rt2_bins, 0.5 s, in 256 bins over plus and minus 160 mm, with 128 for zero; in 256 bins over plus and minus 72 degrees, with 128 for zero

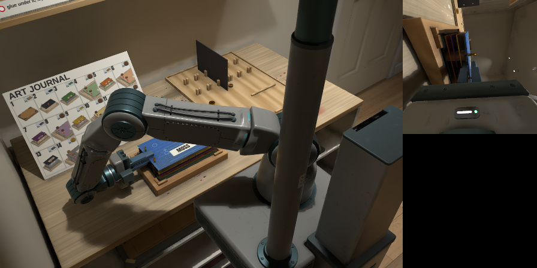R 419 220 80, 2 -100 -2, 0 -2 100, 7. Base. Camera -355 493 863, 64 -39 -66, -56 -83 -5

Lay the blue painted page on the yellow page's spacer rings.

0 127 149 128 128 128 128 236 128 128 128
